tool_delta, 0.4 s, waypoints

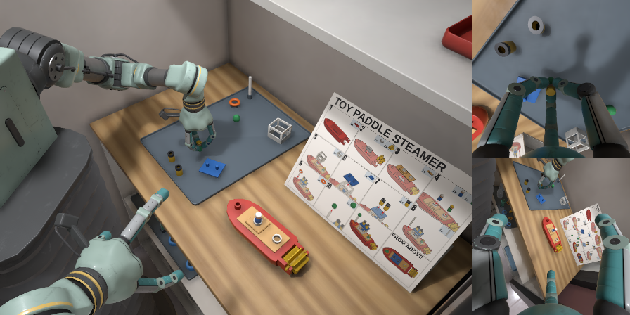R -154 554 329, 27 53 80, 95 -26 -16, 142, tips 0 -82 147, 71 41 147, -71 41 147. L -122 824 809, 0 100 0, -48 0 88, 9, tips 0 11 147, 11 -7 146, -11 -7 146. Base. Camera 881, -1 74 67, 100 1 0

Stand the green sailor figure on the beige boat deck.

R500500500500500500500 L486352460500501501491t500494497i493504496m507504496 B500500500
